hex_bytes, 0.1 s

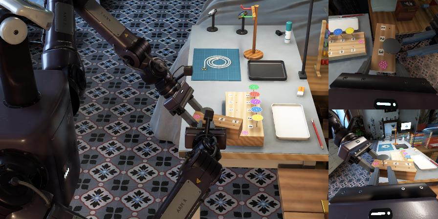R 93 846 1235, 9 21 97, 100 0 -9, 21. L 79 875 1303, 65 72 -23, -33 0 -94, 60. Camera 1014, -2 54 84, 100 4 0

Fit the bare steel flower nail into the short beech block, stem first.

80F7FD851800800800D518008008008008008008C1
